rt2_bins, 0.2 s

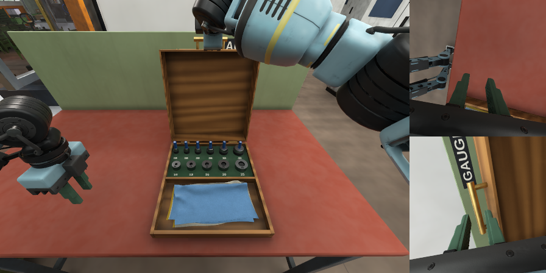R 744 -21 442, 93 0 -37, -37 0 -93, 26. L 369 312 160, -9 -1 -100, 100 2 -9, 29. Base. Head 0 41. Camera 174 0 518, 75 0 -66, 0 -100 0

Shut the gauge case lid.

0 132 128 127 128 128 128 196 128 128 128 128 128 128 187 128 128 128 128 128
